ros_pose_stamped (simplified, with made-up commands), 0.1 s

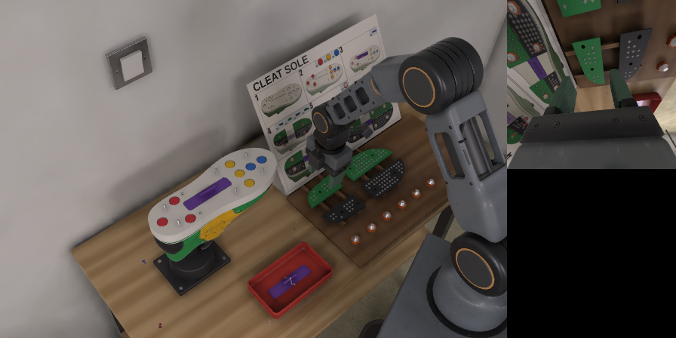R 445 -173 88, 0 1 -100, -94 33 0, 55. Camera 141 633 1118, 34 -54 -77, -85 -52 -1
pose: {position: {x: 0.4453, y: -0.1727, z: 0.0877}, orientation: {x: -0.580, y: 0.815, z: 0.002, w: 0.002}}
gripper: {position: 0.0554}

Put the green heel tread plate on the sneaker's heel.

pose: {position: {x: 0.4465, y: -0.1723, z: 0.0655}, orientation: {x: -0.580, y: 0.815, z: -0.001, w: 0.003}}
